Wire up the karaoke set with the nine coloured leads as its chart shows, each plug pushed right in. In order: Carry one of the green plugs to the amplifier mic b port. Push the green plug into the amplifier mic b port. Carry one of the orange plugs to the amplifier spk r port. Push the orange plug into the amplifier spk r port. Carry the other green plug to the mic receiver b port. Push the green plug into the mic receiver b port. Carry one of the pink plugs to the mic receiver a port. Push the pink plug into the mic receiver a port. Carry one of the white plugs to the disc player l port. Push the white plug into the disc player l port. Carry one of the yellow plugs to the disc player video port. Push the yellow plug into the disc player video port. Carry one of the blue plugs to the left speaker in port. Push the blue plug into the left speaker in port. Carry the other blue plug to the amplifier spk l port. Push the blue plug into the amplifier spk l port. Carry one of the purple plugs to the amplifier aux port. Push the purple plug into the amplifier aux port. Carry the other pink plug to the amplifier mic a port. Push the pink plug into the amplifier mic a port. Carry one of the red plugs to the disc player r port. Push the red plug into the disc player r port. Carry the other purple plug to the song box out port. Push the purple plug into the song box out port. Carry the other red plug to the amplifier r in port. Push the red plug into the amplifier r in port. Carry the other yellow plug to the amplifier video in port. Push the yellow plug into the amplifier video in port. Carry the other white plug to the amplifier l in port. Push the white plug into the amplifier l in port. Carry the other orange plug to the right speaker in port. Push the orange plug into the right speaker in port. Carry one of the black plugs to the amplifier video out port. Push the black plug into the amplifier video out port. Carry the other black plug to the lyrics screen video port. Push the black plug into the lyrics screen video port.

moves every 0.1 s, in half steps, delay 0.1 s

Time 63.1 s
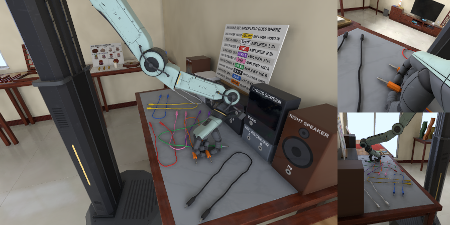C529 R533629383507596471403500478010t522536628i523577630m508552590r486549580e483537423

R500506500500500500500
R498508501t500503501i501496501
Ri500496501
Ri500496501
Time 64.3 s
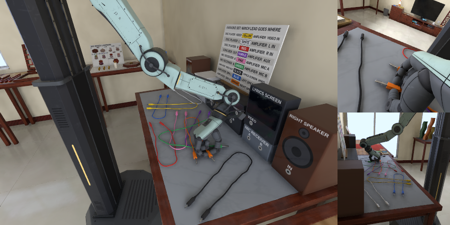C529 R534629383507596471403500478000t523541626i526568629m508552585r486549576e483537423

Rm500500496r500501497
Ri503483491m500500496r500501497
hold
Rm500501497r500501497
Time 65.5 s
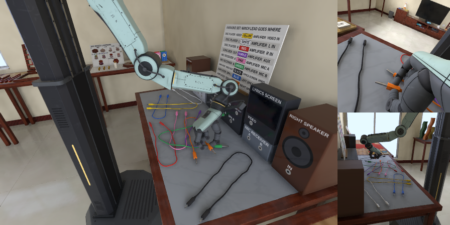C529 R534619385509596473405500469001t522541627i524568630m508554576r486551567e475541425

R515470548498448501500
R515482550500446500500i504483490
R515490550500446500500
R515494548500446500500
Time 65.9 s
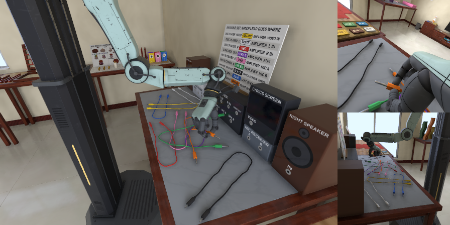C529 R537611396519596478424500435001t522541627i525568630m508554576r486551567e462546431

R515496548500446500500
R515496548499446498500
R517496549501446497500
R517494549502446499500
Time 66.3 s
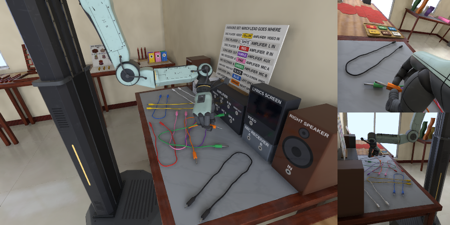C529 R541610407526596487457499410001t522541627i525568630m508554576r486551567e451549433

R517492547500446500500
R518494545501448497500
R522508543501452497500
R527522539502460499500
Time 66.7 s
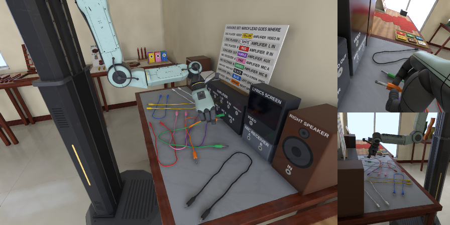C529 R545609418529596499497500400001t522541627i525568630m508554576r486551567e442550432

R528534531502474499500
R526542519501486497500
R523538511501494497500
R515528505
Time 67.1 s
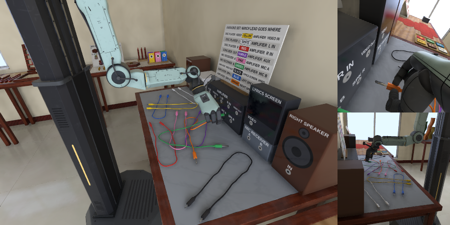C529 R551616425528596505519500402001t522541627i525568630m508554576r486551567e442550433

R507514502
Rt504516492i503485491
R500500500500498500500t503512495i502489494m500500499r500501499
Rt503507497i501493496
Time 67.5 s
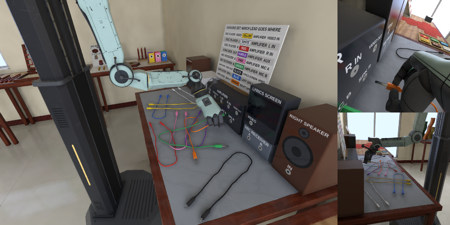C529 R553619426529596506520500402001t522541627i525568630m508554576r486551567e444550433

hold
hold
Rt502508497m500500501r500500501
R502500499
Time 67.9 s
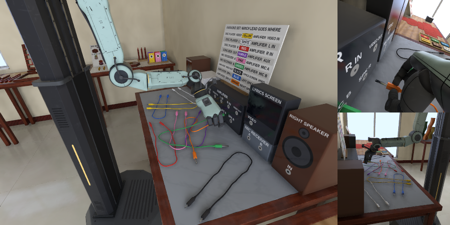C529 R553620426529596506521500402002t523540628i524568630m508554575r486552566e444550433

R511504500501500497500
R520506502502498495500
R522506503501498496500
R523504505501498496500
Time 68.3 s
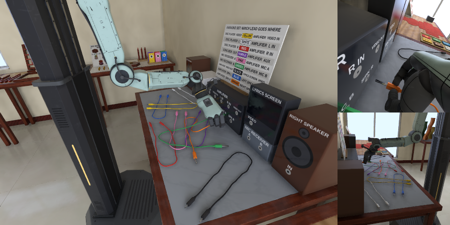C529 R556620426530595507522501402002t523540628i524568630m508554576r486552567e446550433

R517502505
R511500502
R509500501
R507500502
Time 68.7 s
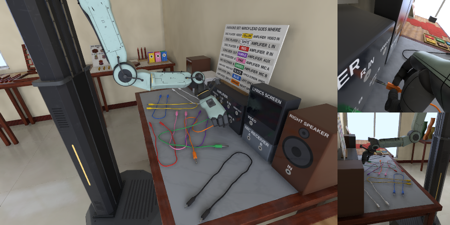C529 R560621427532594508522500403002t523540628i524568630m508554576r486552567e449549434

R510500503
R512498504
R511498502
R509500501
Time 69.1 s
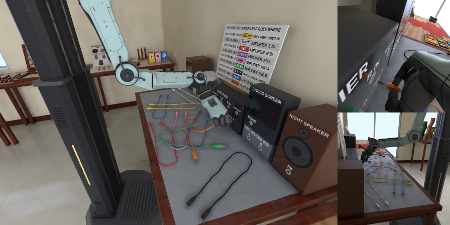C529 R562621428532594508522500403002t523540628i525568630m508554576r486552567e451549434

R511500502
R512500504t503510496i502491496
Rt503512495i502489495
R507500502t504514494i503487493
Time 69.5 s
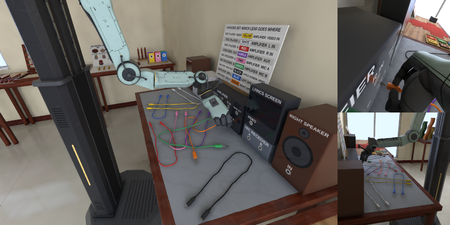C529 R564621428532594508522500403002t522540628i525568630m508554576r486552567e453548435

Rt504516493i503485492
Rt504518491i503484490
R500500500i502483489
Rt504518491i504483490
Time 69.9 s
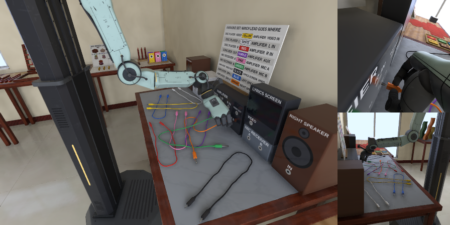C529 R564621428532594508522500403001t522541628i525568630m508554576r486552567e453548435

hold
hold
Rt503515493i503487492
Rt501506498i501494498
Rt500499500i499500500
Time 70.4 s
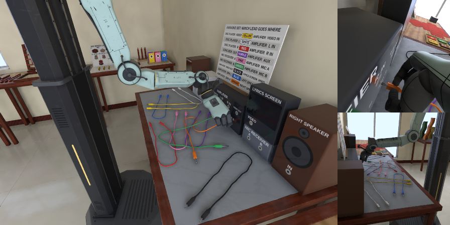C529 R564621428532594508522500403001t523541628i525568630m508554576r486552567e453548435

Ri498500500
Rt500500499i499501499
Rt500500499
Rt501498499i500502499
Rt500495501i499507500m500499503r500499503
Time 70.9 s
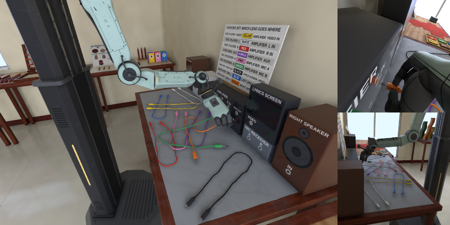C529 R564621428532594508522500403004t522539628i524570630m508554576r486552567e453548435

Rt500494501i499508500m500499507r500497507
Rt499498501i499505500m500500507r500497508
Rt500501500i500501500m500500507r500498508
Rt500503500m500500507r500499505
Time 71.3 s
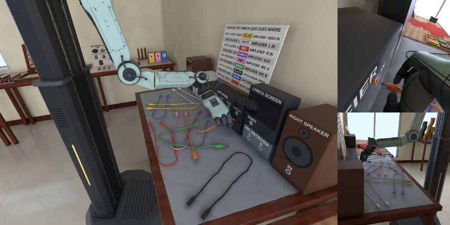C529 R564621428532594508522500403013t522533628i523577630m508553582r486549574e453548435

Rm500499506r500500503
R493500498500504500500r500500502
R486500496499508498500
R482500496499510496500
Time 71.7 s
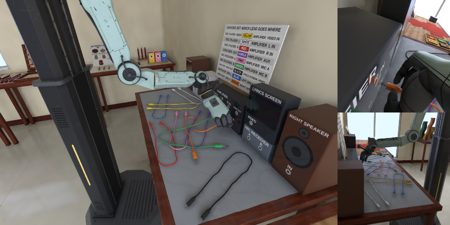C529 R563621428532594507521500402010t522536628i524577630m508552589r486549579e453548435

R480500497501510496500
R487502498501506497500
hold
R500500500
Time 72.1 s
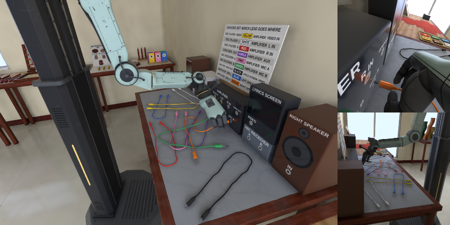C529 R560621427535593505515500401009t522536628i524577630m508552589r486549580e450549435

hold
hold
Rt500504500i500496500
hold
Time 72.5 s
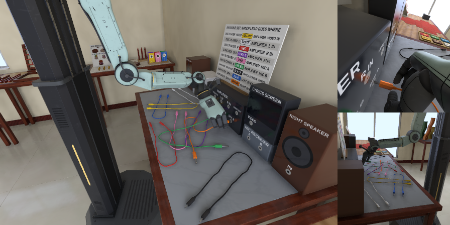C529 R560621427535594505515500401009t522536628i524577630m508552589r486549580e450549435

Ri501496500
Rt500502500i501496500
Ri501496500
Rt500502500i500496500
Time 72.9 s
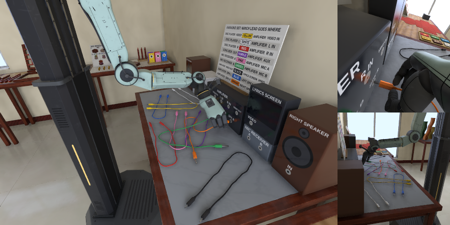C529 R560621427535594505515500401002t523540628i525571630m508552589r486549580e450549435

Rt500503500i500496500
Rt500504500i500496500
Rt500499500i501496500
Rt500502499i500498499
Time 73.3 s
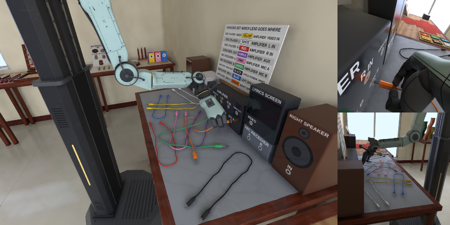C529 R560621427535594505515500401000t522543629i525567631m508552589r486549580e450549435

Rt502510495i502492495m500500497r500500497
Rt503518490i503486490m500500496
Rt503519490i503484490r500500496
Rt502514493i502488494m500500496r500500497
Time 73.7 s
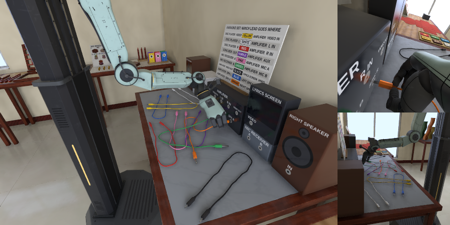C529 R560621427535594505515500401000t522545628i525565629m508552586r486549577e450549435

R504498501t502509496i502492497m500500496r500500497
R507496502500502500500t501508496i501492497m500500496r500500497
R512496504t502510495i501490495m500500496r500501497
R517498507t502513493i501488493m500500496r500501497
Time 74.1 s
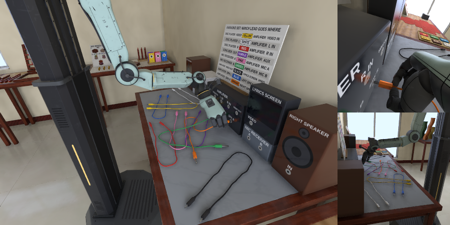C529 R560621427535594505514500401000t521545628i526565630m508552581r486549573e450549435

R519498506t503515492i503486492m500500496r500501497
R522496507500498500500t504517491i502484491m500501497r500501497
R529494511t503518490i500483489r500501497
R529494511t505519489i503482489m500501499r500501498
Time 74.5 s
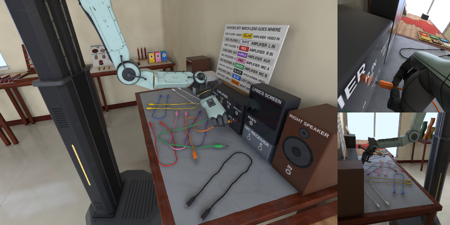C529 R561621428534594504513500401000t520546628i525564630m508553577r486550569e452549435

R527492512r500501499
R525490510
R522490509
hold
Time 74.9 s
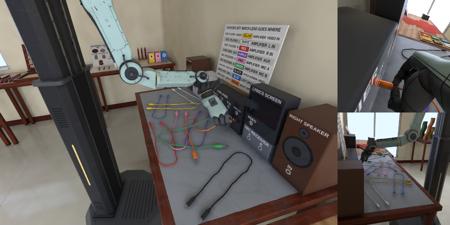C529 R563621428534594504513500401000t520546628i525565630m508554576r486551568e455548436

R514496504
R504498501
R502498499
hold
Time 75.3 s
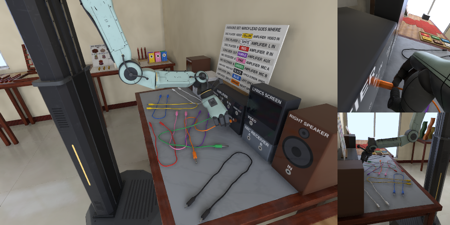C529 R563621428535594505514500401000t520546628i525564630m508554576r486551568e454548436

R504498501
hold
hold
R500500500500500500500
hold
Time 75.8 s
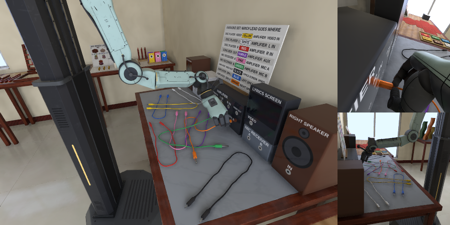C529 R563621428534594505514500401000t520546628i525564630m508554576r486551568e454548436

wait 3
Rt504515491i503486491m500500501r500500501
Rt502503498i500499497m500499506r500498506
Rt502492502i499511500m500500507r500497508
Rt501490501i498513501m500499510r500499507
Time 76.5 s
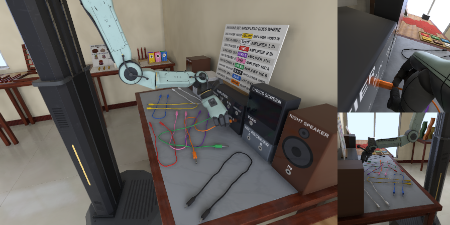C529 R563621428534594505514500401000t521545628i525564630m508553578r486551569e454548436

Rt501489501i498513502r500499507
Ri499506501m499500506
Rt501498500i500501500
Rt500501500
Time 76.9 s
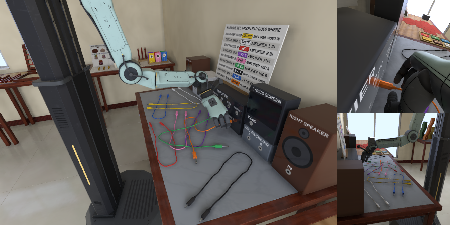C529 R563621428534594505514500401012t522534629i523579631m508552588r486548579e454548436

R488494496
R471484491
R455476482500502500500
R443470471499506503500
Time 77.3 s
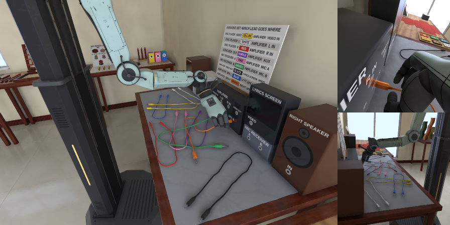C529 R560619427534594505514500401011t522535629i523578631m507553589r486548580e450549435

R444472454499510503500
R452478434499518503500
R458486422499522504500
R461490418499524504500
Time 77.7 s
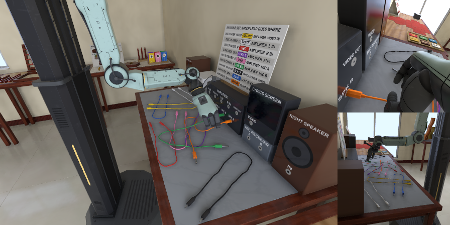C529 R548613417533594502505500400011t522535629i523578631m507553589r486548580e439550432

R465492423499524504500
R468494433499520504500
R476508449499516503500
R484528465499510503500
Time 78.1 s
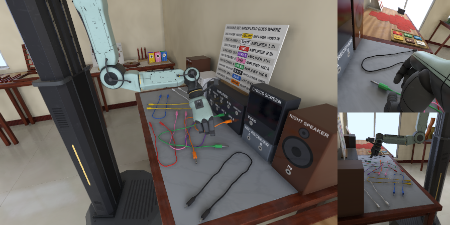C529 R540612400530595497489501401011t522535629i523578631m507553589r486548580e436550431

R491534482499506503500
R497532492
R499520498
R500506500
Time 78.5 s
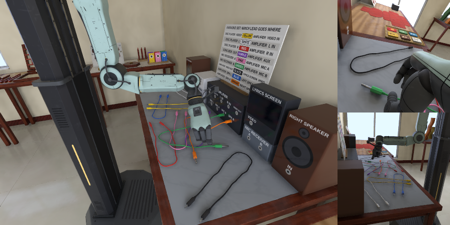C529 R537618395529596496484500401011t522535629i523578631m507553590r486548580e437550430

hold
R500500500
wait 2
R513504500
R527510497
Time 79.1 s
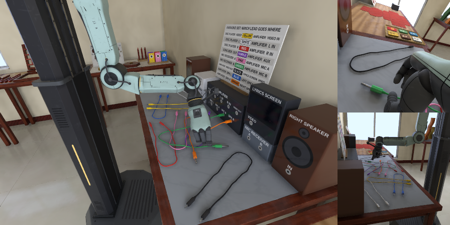C529 R537619395529596495484500401011t522535629i523578631m507553590r486548580e437550430

R533514497499498498500
R531518498
R525522498500498500500
R516524498
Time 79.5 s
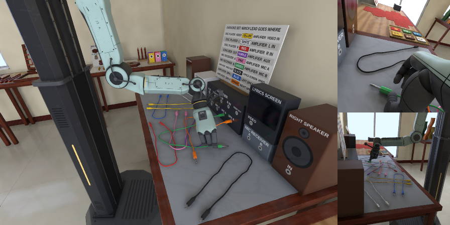C529 R544622394529595495484500401011t522535629i523578631m507553590r486548580e444550430

R510522499
R504520499
R502516499
R500512500
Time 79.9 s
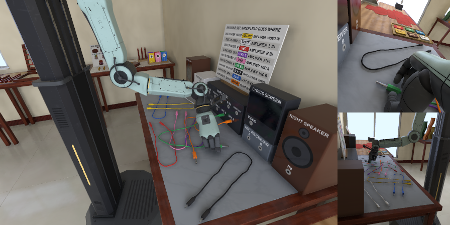C529 R546628394529596496485500401011t522535629i523578631m507553590r486548580e448549430

hold
hold
R498504501i500498500
R498506501t500503500i500495500
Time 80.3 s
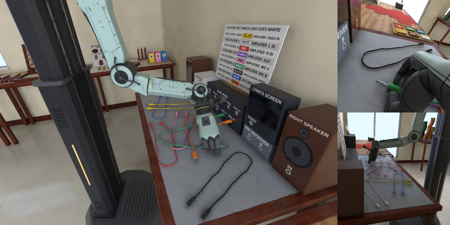C529 R546629394529595496485500401011t522535628i523578630m507553590r486548580e448549430

R498508501
R498510501t500504500i501495500
Ri501495501
hold
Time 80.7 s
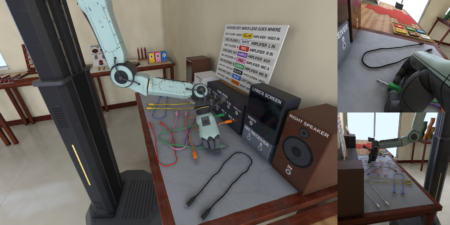C529 R547629394530595496485500401006t523538628i524573630m507553590r486548580e448549430

Ri500496500
Ri500498499
Rt500508496i501491495m500500497r500500497
Rt502515493i503485491m501500496r500500496
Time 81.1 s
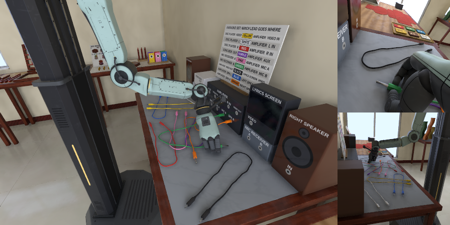C529 R547629394530595495485500401003t523539628i525570630m507553589r486548580e448549430

Rt502517492i503484491
Rt502518492i503483491m500500496r500500496
Rm500500496
Rt502518492m500500496r500500497
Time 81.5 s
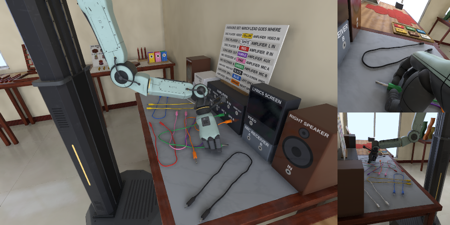C529 R547629394530595496485500401000t523541627i526567629m508553584r486548575e448549430

Rm500500496r500501497
hold
Rm500500496r500501497
R500498500
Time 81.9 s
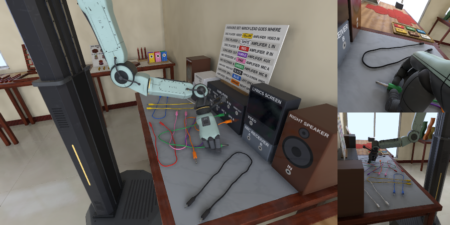C529 R547629394530595496485500401000t522541627i525567629m508553580r486549571e448549430

R499482498m500501497r500501497
R501464496498498501500t502517492i502485492m500501498
R508446487498492501500t502512494i501489494m500501498r500501498
R520438474500486500500t502508497i500492497m500501498r500501498
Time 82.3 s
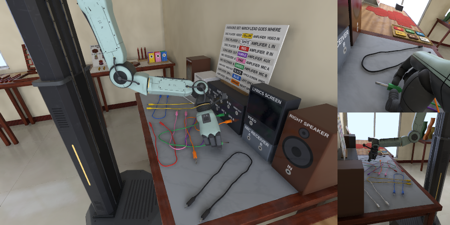C529 R547624393529596496486499401001t522541628i527567630m508554576r486550568e447550430

R537452453500478500500i500493497r500502499
R550474438500470500500t502508497
R553490435500468500500t502509496i502492496m500500501
R550500442500470500500t502511494i502490494r500500501
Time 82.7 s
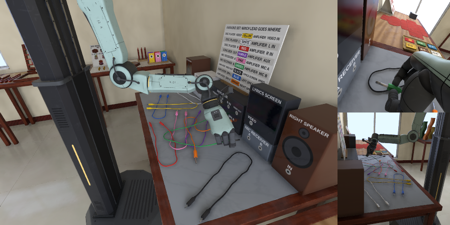C529 R556615382529596502506500400002t523540628i525568631m508555574r486552567e449549428

R544514461499478498500t502513494i502488493
R537524479499488498500t502515493i502486492
R527528493499494498500t502517492i503485491
R520524502t503519490i504483489
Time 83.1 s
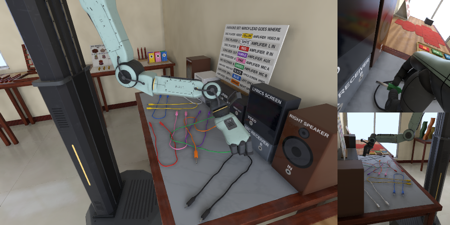C529 R565618375528596506520500402001t523541628i525568630m508555575r486552567e457547424

R510514503
Rt503518491i503483490
R500500500t502514494i503487494m500500499r500500499
Rt501510496i502491496
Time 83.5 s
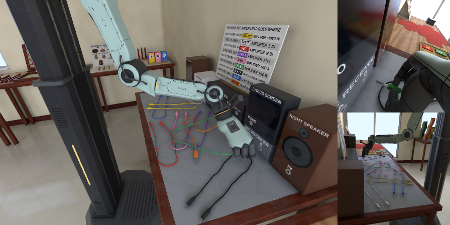C529 R567621375529596506520500402001t523541628i525568630m508555575r486552567e459547423

Rt501509496
hold
Rm500500501
hold
